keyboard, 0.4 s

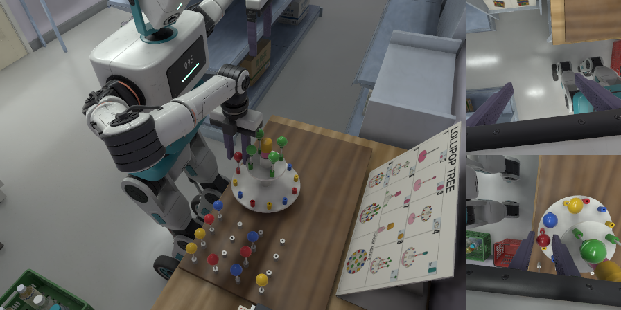R -25 691 642, 0 100 0, 89 0 -45, 36. L 60 565 1052, 0 100 0, -40 0 -92, 128. Base. Camera 823, -4 73 68, 100 6 0

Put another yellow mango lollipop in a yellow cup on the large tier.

R> a3 r39 s2
